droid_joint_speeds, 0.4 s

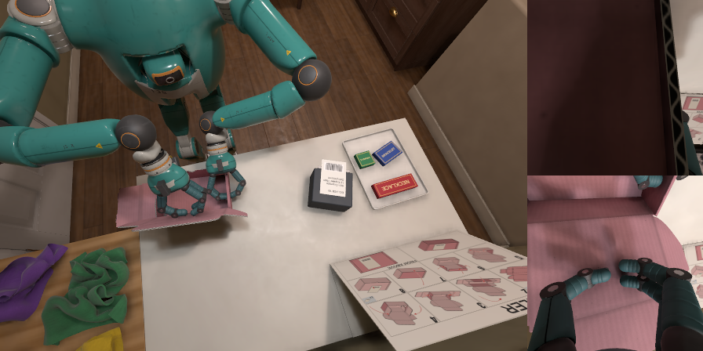R joints 101 42 -69 105 55 -80 -3, 572 7 156, 57 15 -81, -3 99 16, 10, tips 0 -14 129, 12 13 131, -12 13 130. L joints 96 49 -103 125 12 -85 26, 521 98 36, 82 -2 -57, 3 100 1, 4, tips 0 13 129, 12 -8 130, -12 -8 127. Torso joints 433. Base. Camera 736 159 751, -35 8 -93, 24 97 0

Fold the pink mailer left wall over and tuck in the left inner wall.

[-0.01, -0.08, 0.02, -0.12, 0.08, 0.04, -0.06, 0.91, 0.000, 0.000, 0.000, 0.000, 0.000, 0.000, 0.000, 0.000, 0.000, 0.00, 0.00, 0.00, 0.00, 0.00, 0.00, 0.00, 1.00, 0.000, 0.000, 0.000, 0.000, 0.000, 0.000, 0.000, 0.000, 0.000, 0.000, 0.000, 0.000, 0.000]
